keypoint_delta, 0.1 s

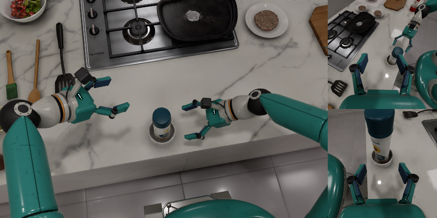R 69 843 273, -80 60 -5, -6 0 100, 82. L -122 655 287, 67 57 47, 57 0 -82, 74. Camera 954, 0 94 35, 100 0 0

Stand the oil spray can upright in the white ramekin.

R532468503501501499500501499 L500500500
